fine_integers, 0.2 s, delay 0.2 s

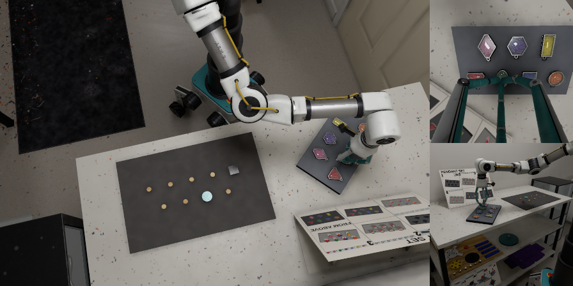R 654 -116 42, 0 0 -100, 41 91 0, 0, tips 0 -10 198, 5 2 196, -4 1 196. Base. Camera 544 -661 1242, -21 22 -95, 74 67 -1
65374,-11640,4228,6550,30692,-54,20,0,-1009,19823,485,172,19572,-401,145,19575,0,0,0

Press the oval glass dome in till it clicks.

64827,-7891,5671,6567,30771,-32,0,0,-450,19632,155,114,19583,-131,31,19589,0,8,0
